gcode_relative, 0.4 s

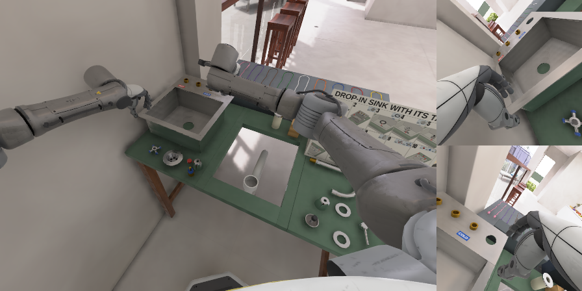R 858 -211 1075, 16 0 -99, 82 -56 13, 68, tips 12 9 134, 25 93 136, 7 93 135, -11 44 71. L 825 171 1026, 11 13 -99, -78 63 -1, 48, tips 13 -19 134, 25 -82 136, 7 -83 135, -11 -43 72. Base. Head -12 50. Camera 134 -16 1559, 62 -13 -77, -21 -98 0

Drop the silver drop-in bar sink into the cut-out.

T1 G91 G1 X27.3 Y20.1 Z-49.0 A0.1 B-0.6 C-1.3 S68.2
T2 G91 G1 X0.2 Y1.4 Z-1.0 A0.0 B0.0 C0.0 S47.7
